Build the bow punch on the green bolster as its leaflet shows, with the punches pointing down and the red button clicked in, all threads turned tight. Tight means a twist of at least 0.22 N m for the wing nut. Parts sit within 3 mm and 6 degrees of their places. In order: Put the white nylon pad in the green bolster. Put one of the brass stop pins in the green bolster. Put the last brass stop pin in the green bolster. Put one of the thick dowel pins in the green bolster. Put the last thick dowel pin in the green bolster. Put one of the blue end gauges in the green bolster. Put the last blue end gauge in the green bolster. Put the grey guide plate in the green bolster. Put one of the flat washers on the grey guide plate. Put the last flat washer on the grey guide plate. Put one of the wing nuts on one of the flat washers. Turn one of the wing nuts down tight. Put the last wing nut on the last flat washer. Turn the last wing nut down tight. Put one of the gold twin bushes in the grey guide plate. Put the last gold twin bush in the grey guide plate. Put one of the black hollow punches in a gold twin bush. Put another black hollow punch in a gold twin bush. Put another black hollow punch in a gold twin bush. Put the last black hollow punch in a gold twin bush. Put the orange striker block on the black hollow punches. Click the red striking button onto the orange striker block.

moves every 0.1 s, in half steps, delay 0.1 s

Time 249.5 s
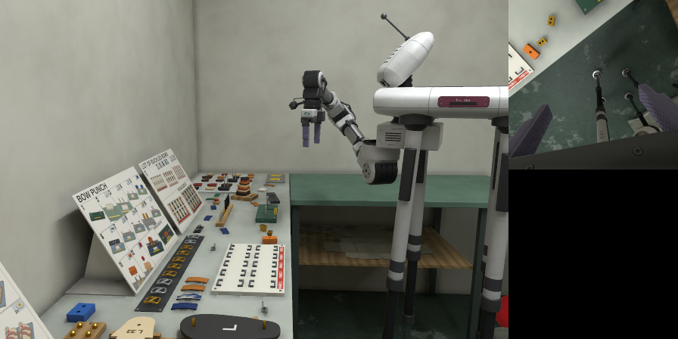C511 R554548631500600501544499590110e593525703

hold
B504498498
B515492493
B530483486
B542476480
B548473477
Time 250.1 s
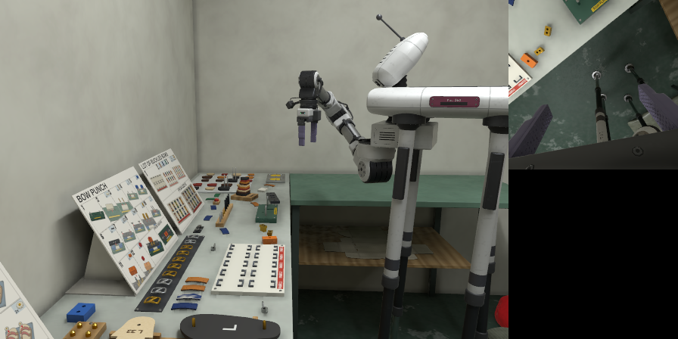C511 R549548644500600501547499588110e590525716

B547473477
B540477480
B529484485
B514492492
hold
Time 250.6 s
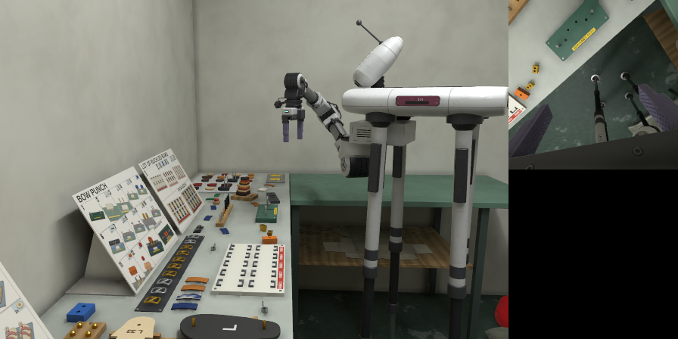C511 R540548670500600500553500585110e586525738

hold
hold
hold
hold
hold
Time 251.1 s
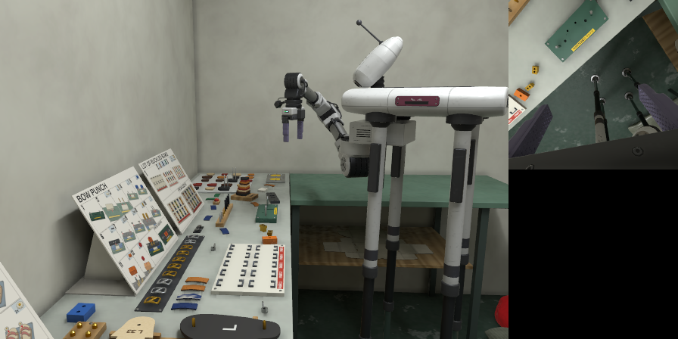C511 R540548669500600501553500585110e586525737

R497508514500510500466
R491518534500524500500
R483532563500546500500
R477546587500564500500
R473556608500578500500e581520517
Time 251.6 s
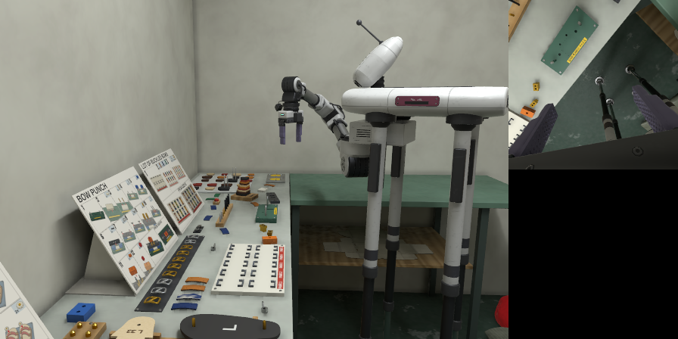C511 R537554681500600501575499566082e595529741

R470562618500584500500e579518512
R469562619500586500500e569514506
R469562619500586500500e555510502
R469562621502586501500
R470562622502588501500
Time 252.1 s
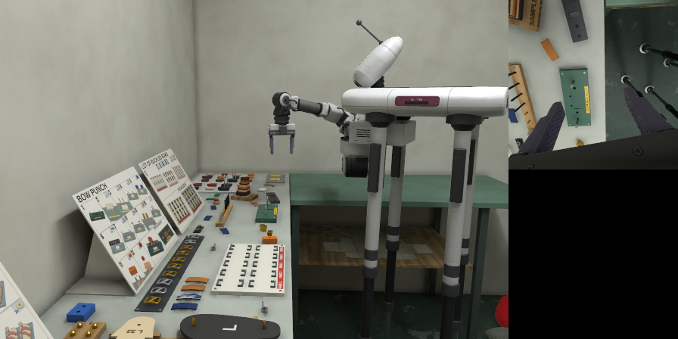C511 R529570711501600500600499496076e611532743

R469564621502588501500
R469564621502588501500e499534515
R469562621502586501500e490542520
R467564620502586501500
R467562620502588501500
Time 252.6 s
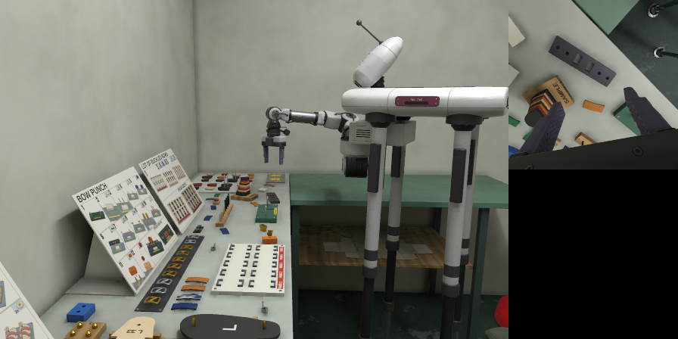C511 R522585739501600499574499433076e612538745

R469562621502588501500
R469564621502586501500
R467564620502586501500
R467562620502586501500
R468562614502582501500
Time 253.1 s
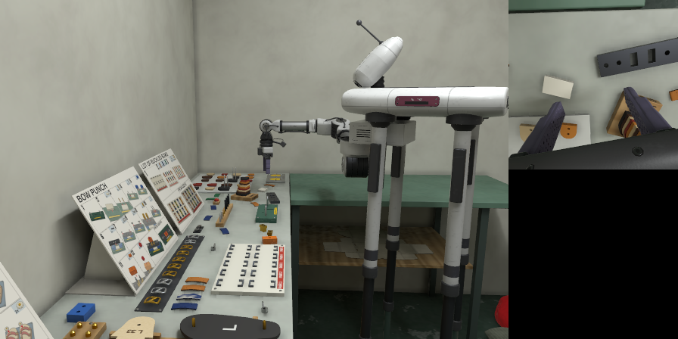C511 R514601770500600499506499400076e603544748

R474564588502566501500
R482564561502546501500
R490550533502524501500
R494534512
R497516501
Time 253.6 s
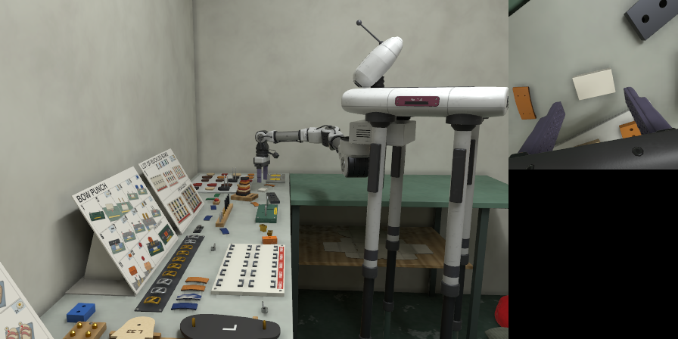C511 R510616787500600499463499407076e592553749

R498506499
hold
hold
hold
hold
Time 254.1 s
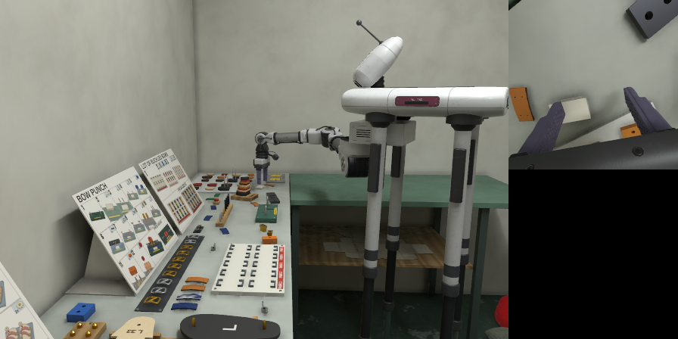C511 R510617787500600500463500407076e592554750

R497508514
R494518529
R492532541501502498500
R493540544
R496538529
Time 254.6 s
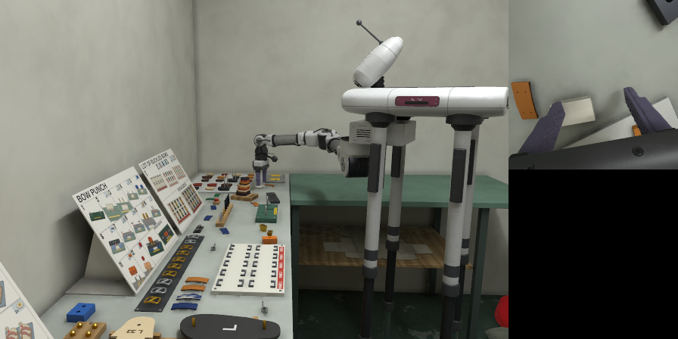C511 R508623794500600500462500407076e586559750

R498530512
R499518502
hold
R500510500500500500460
R500510500497500501460
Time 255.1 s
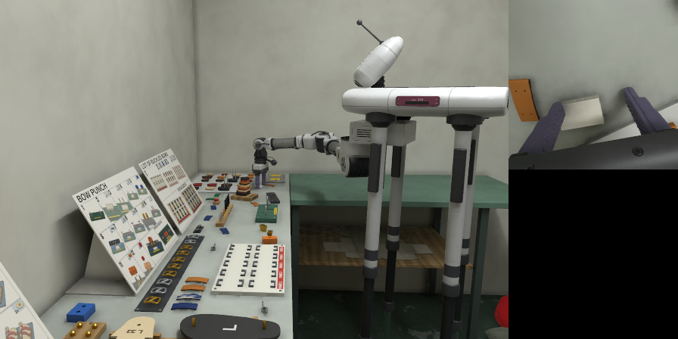C511 R508625796501600501462501407076e585560750

R500510500497500501460
R499510497497500501460
R500510496497500501460
R500510496497500501460
R502512501497500501472
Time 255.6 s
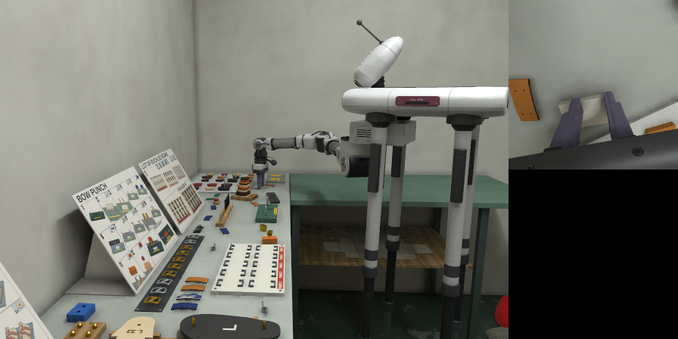C511 R508625796500600501462501407014e586560750

hold
hold
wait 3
R499502502
hold
hold
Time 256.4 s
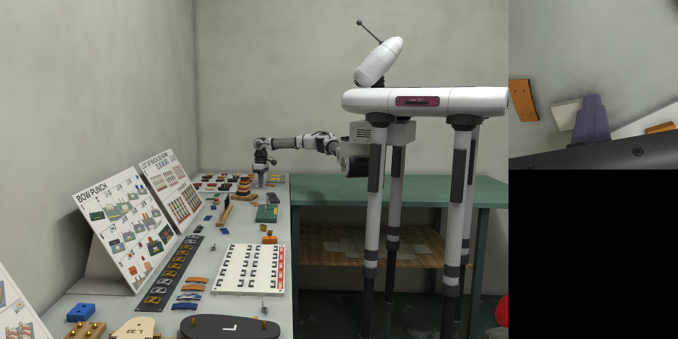C511 R508625796500600500462500407000e585560750

hold
R500500500
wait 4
R500500500500500500540
R500500500500500500540
R500500500500500500540
R500500500500500500540
R500500500500500500540
R500500500500500500540
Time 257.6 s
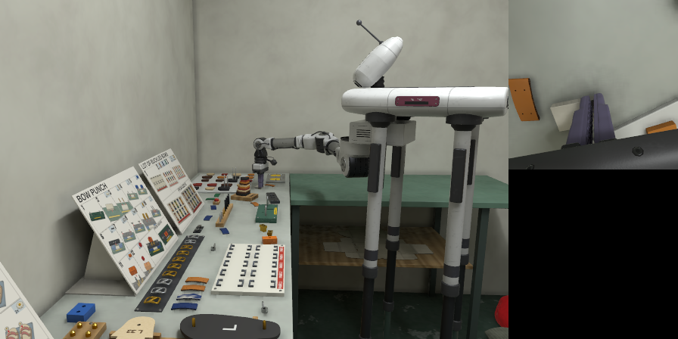C511 R508625796500600500462500407019e585560750

R500500500500500500540
R500500500500500500536
hold
hold
hold
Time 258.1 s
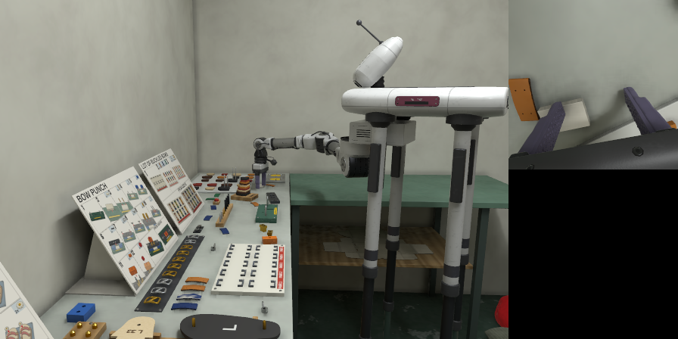C511 R508625796500600500462500407077e585560750

hold
R501498498
R501494498
R501484498
R501468498
R501462498
R500470500
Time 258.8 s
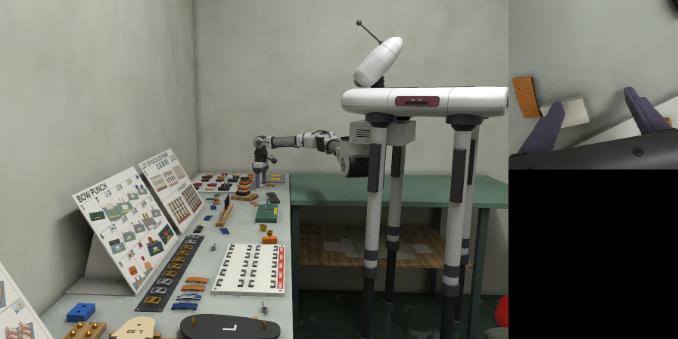C511 R508621796500600500462500407077e586557749

R500484500
hold
hold
hold
R500502513
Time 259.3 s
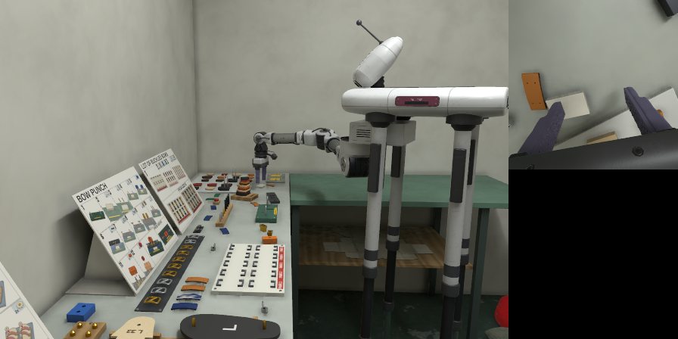C511 R508618795500600500462500407077e586556749

R501504528
R499506545
R499508554501498498500
R499506545
R502504530
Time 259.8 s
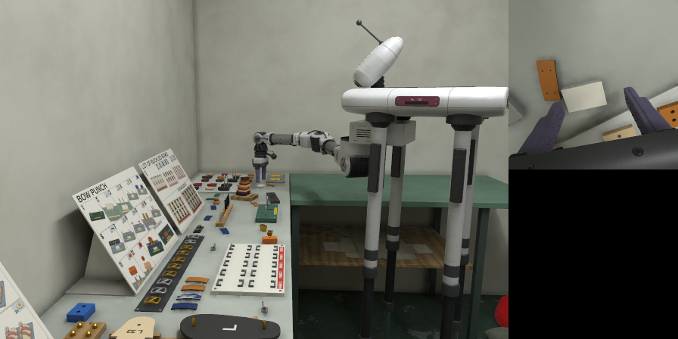C511 R508619805500600500463500407077e577560747

R501500516
R501500507
hold
hold
R499518497
R499534497499500502500
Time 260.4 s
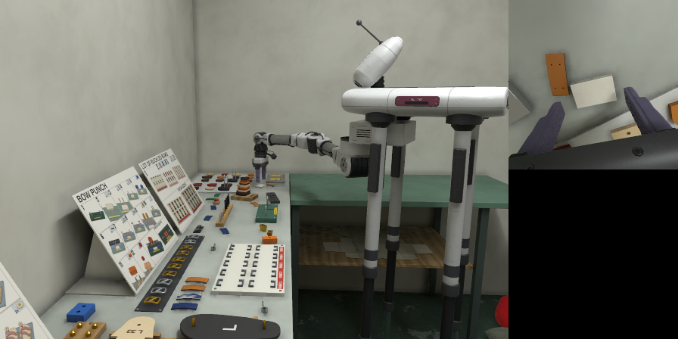C511 R508619808500600500463500407077e575561747

R501540498
R502532501
R500518500
hold
hold
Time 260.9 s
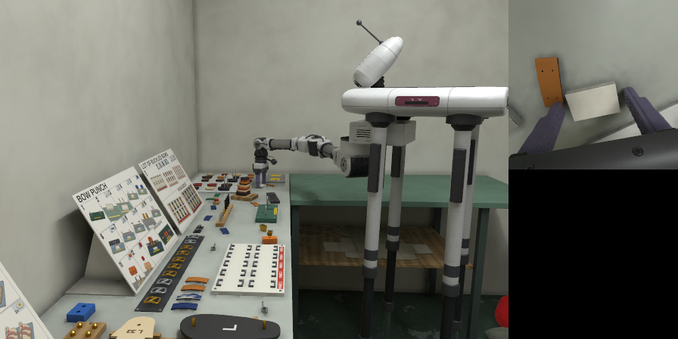C511 R508626807500600500463500407077e576564748

R500504500500500500460
R500504500500500500460
R500504500500500500460
R499504497500500500460
R499504497499500502460
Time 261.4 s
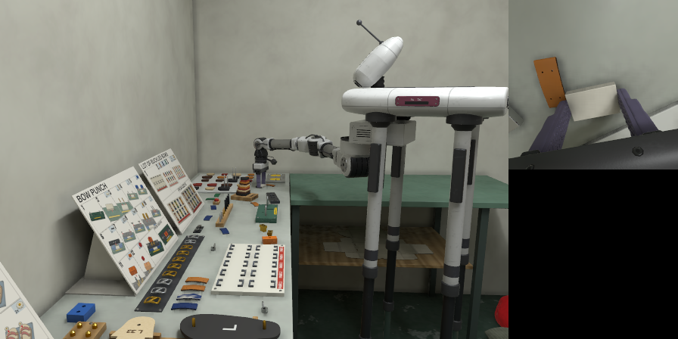C511 R509626807500600501463501407059e576564748

R498504499499500502490
R500504500500500500490
R500504500500500500490
hold
hold
hold
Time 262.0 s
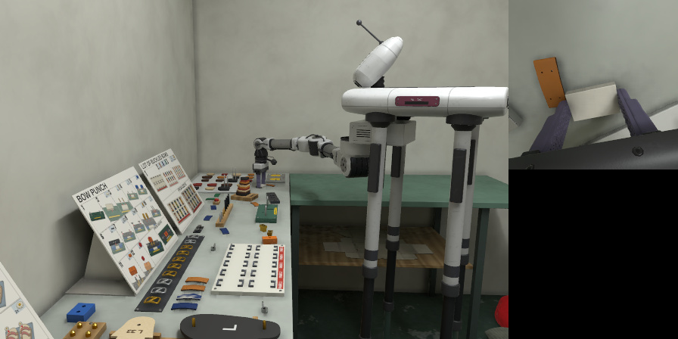C511 R508626807500600501463501407059e577564748

hold
R500486500
R498464499
R499422497498496499500
R500398487498494499500
R503412452498492499500
R505444412498492499500
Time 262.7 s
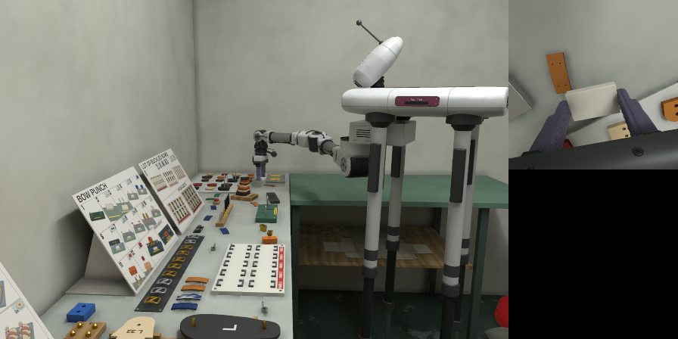C511 R508611805500600500465500406059e579555747

R507472382496490498500
R508488364496492498500
R508500355496492498500
R509500353496492498500
R509500353496490500500
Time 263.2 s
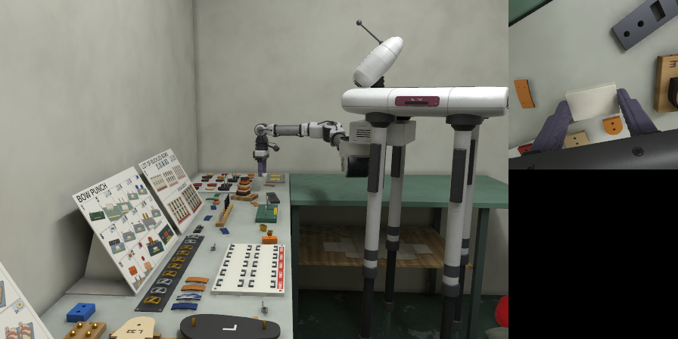C511 R510605777501600500472500404059e595547748

R509500353496490500500
R509502353496492498500
R507500353496492498500e503498499
R507500353496492498500e494512503
R508500355496492498500e483508502
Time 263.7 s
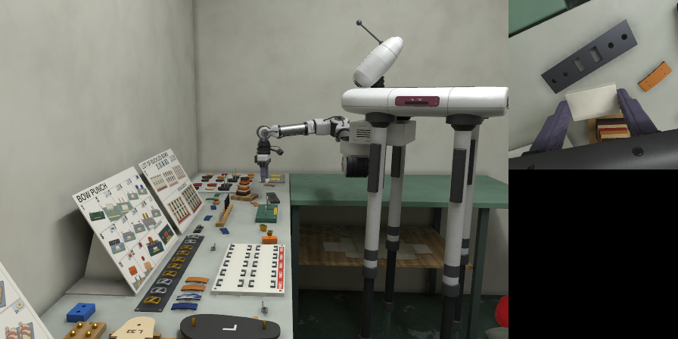C511 R513605736502600498481499402059e601543747

R508500355496492498500
R507500353496490498500
R507500353496490498500e445510498
R508500355496492498500e431520498
R509506358496492498500e421512491
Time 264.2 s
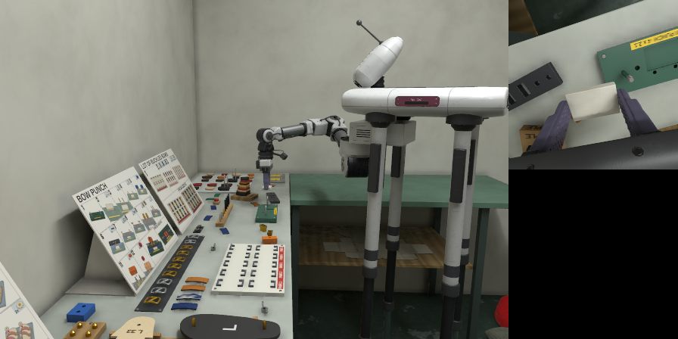C511 R515605700503600497488498401059e589543746

R508516362498492499500
R506540397498494499500
R503566443498496499500
R500568478
R499548493
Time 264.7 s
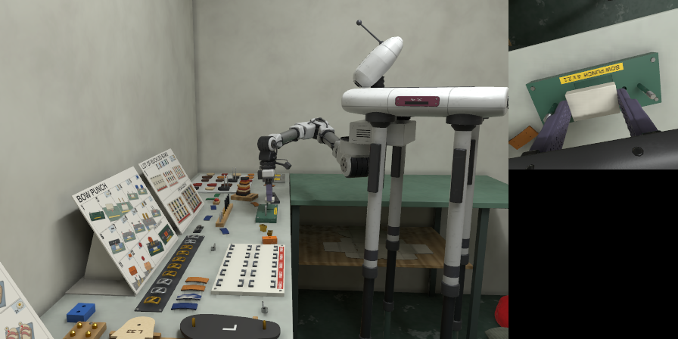C511 R517615675505600496493497400059e573546743

R500524500
R500510500
hold
hold
hold
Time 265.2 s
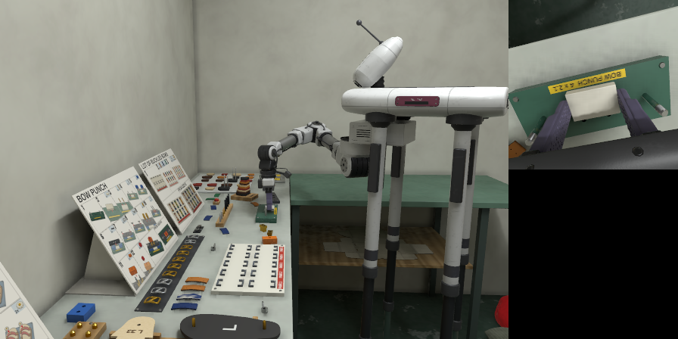C511 R517620674504600496494496400059e573547743

R497502501
R497506501502500501500
R497508501
R497508501
R496506503
R495502506
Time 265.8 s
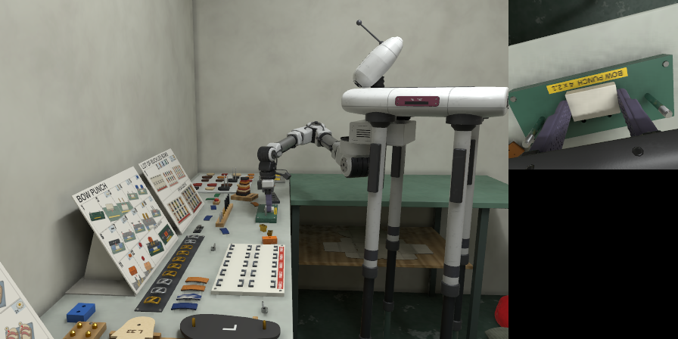C511 R516622674504600497494497400059e572547743

R495502506
R495502504
R499502502503500504500
R500504500507500508500
R501504498507502508500
